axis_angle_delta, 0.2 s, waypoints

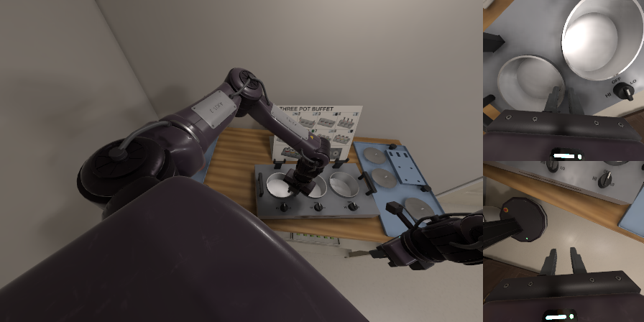R 437 -191 217, 0 0 -100, 92 -39 0, 26. L 475 110 93, 0 0 -100, 14 -99 0, 18. Base. Head 47 55. Camera 107 51 762, 39 42 -82, 73 -69 0

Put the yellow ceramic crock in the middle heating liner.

right position: 0.0 0.0 0.0
left position: -0.5 1.0 2.4; rotation: 0.47 0.28 0.84 0.1
base: 0.0 0.0 0.0
